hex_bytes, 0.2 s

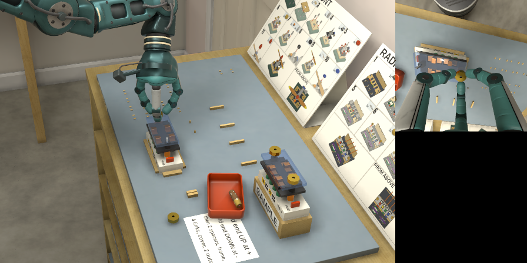R -75 796 1123, 0 100 0, 2 0 100, 23, tips 0 -21 152, 17 10 152, -16 9 152. Base. Camera 1737, 1 61 80, 100 -2 0

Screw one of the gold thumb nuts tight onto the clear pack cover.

8087FE8087FD7FF305D0C8007EE8038238138057E68117FD800800800
